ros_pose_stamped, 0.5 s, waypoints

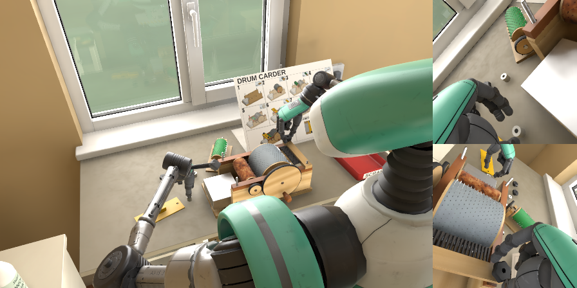R 603 -165 985, -1 -1 -100, 26 97 -1, 5, tips -2 33 125, 30 60 126, 7 45 71, -10 41 64, -22 41 57. L 570 204 895, 0 3 -100, -96 27 1, 30, tips 15 -25 124, 23 -69 125, 6 -69 125, -10 -40 66, -21 -39 60. Base. Camera -215 330 1655, 77 -23 -59, -32 -95 -5
right_pose: {position: {x: 0.6029, y: -0.1653, z: 0.9854}, orientation: {x: -0.130, y: -0.992, z: 0.003, w: 0.003}}
right_gripper: {position: 0.0046}
right_thumb: {thumb_x: -0.0016, thumb_y: 0.0327, thumb_z: 0.1247}
right_index: {index_x: 0.0303, index_y: 0.0598, index_z: 0.1260}
right_middle: {middle_x: 0.0069, middle_y: 0.0448, middle_z: 0.0707}
right_ring: {ring_x: -0.0102, ring_y: 0.0408, ring_z: 0.0636}
right_little: {little_x: -0.0219, little_y: 0.0406, little_z: 0.0574}
left_pose: {position: {x: 0.5700, y: 0.2036, z: 0.8954}, orientation: {x: -0.606, y: 0.795, z: 0.011, w: 0.006}}
left_gripper: {position: 0.0297}
left_thumb: {thumb_x: 0.0152, thumb_y: -0.0245, thumb_z: 0.1243}
left_index: {index_x: 0.0234, index_y: -0.0693, index_z: 0.1252}
left_middle: {middle_x: 0.0063, middle_y: -0.0692, middle_z: 0.1250}
left_ring: {ring_x: -0.0101, ring_y: -0.0401, ring_z: 0.0658}
left_little: {little_x: -0.0215, little_y: -0.0390, little_z: 0.0596}
base: {forward: 0.0000, left: 0.0000, turn_left: 0.000}

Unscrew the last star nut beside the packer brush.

right_pose: {position: {x: 0.6030, y: -0.1650, z: 0.9852}, orientation: {x: -0.129, y: -0.992, z: 0.003, w: 0.003}}
right_gripper: {position: 0.0195}
right_thumb: {thumb_x: 0.0146, thumb_y: 0.0235, thumb_z: 0.1240}
right_index: {index_x: 0.0156, index_y: 0.0698, index_z: 0.1252}
right_middle: {middle_x: 0.0069, middle_y: 0.0449, middle_z: 0.0700}
right_ring: {ring_x: -0.0103, ring_y: 0.0408, ring_z: 0.0628}
right_little: {little_x: -0.0216, little_y: 0.0406, little_z: 0.0574}
left_pose: {position: {x: 0.5700, y: 0.2036, z: 0.8955}, orientation: {x: -0.606, y: 0.795, z: 0.011, w: 0.007}}
left_gripper: {position: 0.0296}
left_thumb: {thumb_x: 0.0154, thumb_y: -0.0246, thumb_z: 0.1243}
left_index: {index_x: 0.0234, index_y: -0.0689, index_z: 0.1252}
left_middle: {middle_x: 0.0063, middle_y: -0.0693, middle_z: 0.1249}
left_ring: {ring_x: -0.0102, ring_y: -0.0403, ring_z: 0.0655}
left_little: {little_x: -0.0212, little_y: -0.0391, little_z: 0.0597}
